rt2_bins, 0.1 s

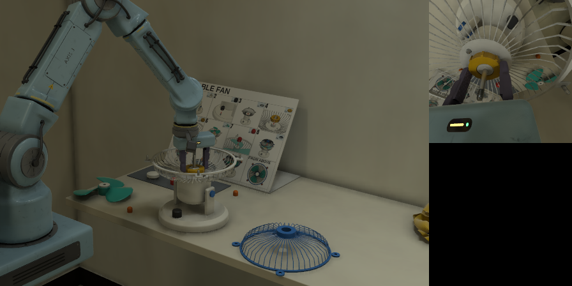R 508 -111 155, 0 0 -100, -87 49 0, 52. Camera -748 -1129 735, 77 56 -30, 60 -80 2

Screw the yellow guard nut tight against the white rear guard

0 131 131 128 127 128 87 103
